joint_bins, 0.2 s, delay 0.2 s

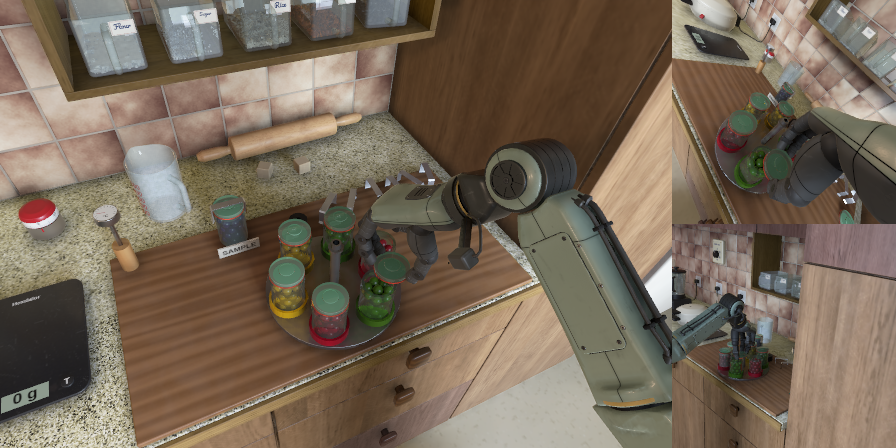R joints 5 -9 125 15 -82 -23, 486 32 135, 0 -1 -100, 94 35 0, 47, tips 19 22 148, 31 88 150, 8 88 150, -14 52 68. Torso joints 844. Base. Camera 185 336 654, 58 -38 -73, -51 -86 4

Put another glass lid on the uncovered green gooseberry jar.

126 128 128 127 129 130 71 128 128 128 128 128 128 128 128 128 128 128 128 128 128 128 128
